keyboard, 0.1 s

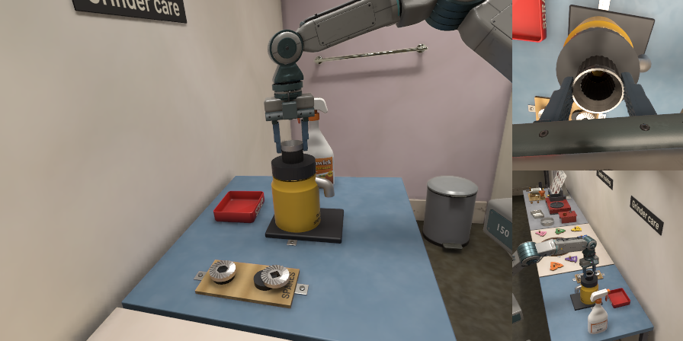R 62 216 691, 0 100 1, 100 1 -6, 53. Base. Camera 1320, -4 36 93, 99 12 0

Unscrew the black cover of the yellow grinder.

> q12 x10
